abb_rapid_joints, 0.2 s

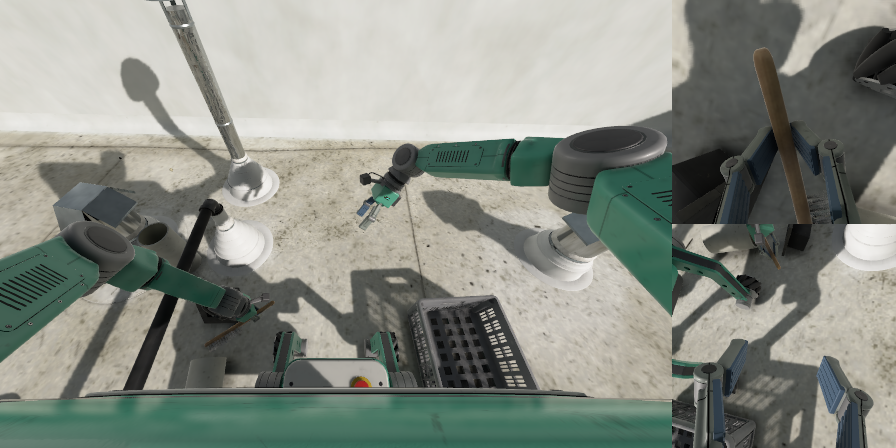R joints 79 19 65 63 -42 -57 116, 530 -81 442, -30 54 -79, 94 1 -35, 65. L joints 57 26 36 74 31 17 53, 329 297 120, 9 -11 -99, -83 -56 -1, 14. Torso joints 8. Base. Head 0 54. Camera 115 1 1001, 58 0 -82, 0 -100 0
T_ROB_R: MoveAbsJ [79.2,19.4,65.2,63.1,-41.7,-57.4,116.1], vmax, fine, tool0;
T_ROB_R: g_MoveTo 64.5;
T_ROB_L: MoveAbsJ [56.8,26.1,36.0,73.7,31.5,17.0,53.4], vmax, fine, tool0;
T_ROB_L: g_MoveTo 13.7;
Set_torso [8.3];
Set_base [0.0,0.0,0.0];
Set_head [0.0,54.5];

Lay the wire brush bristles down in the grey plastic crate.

T_ROB_R: MoveAbsJ [76.5,16.1,67.0,59.9,-40.4,-59.2,119.9], vmax, fine, tool0;
T_ROB_L: MoveAbsJ [62.5,29.9,36.0,84.7,29.7,22.3,53.6], vmax, fine, tool0;
T_ROB_L: g_MoveTo 1.5;
Set_head [-0.1,54.5];
